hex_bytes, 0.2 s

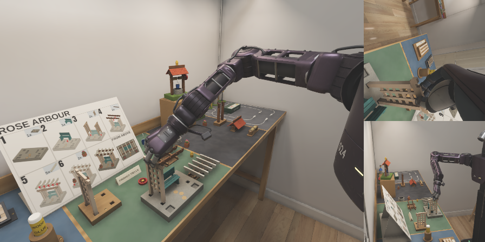R -89 308 451, -43 86 28, -57 -2 -82, 1, tips 13 32 104, 20 46 105, 5 45 106, -9 35 48, -17 32 45. Base. Camera 471, -1 38 93, 100 3 0

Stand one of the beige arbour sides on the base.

810800823800800800FFF800800800800800800800800800800800800800800800800800800
